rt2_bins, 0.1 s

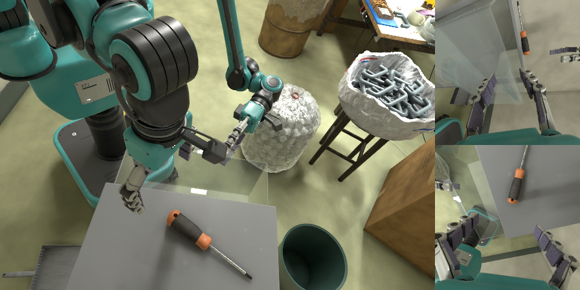R 667 -107 345, 0 0 -100, 30 -95 0, 116. L 625 110 188, 30 -93 -21, 6 -20 98, 56. Camera 858 -216 770, -37 45 -81, 63 76 14

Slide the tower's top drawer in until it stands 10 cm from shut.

0 128 128 128 128 128 128 0 130 125 128 128 128 128 132
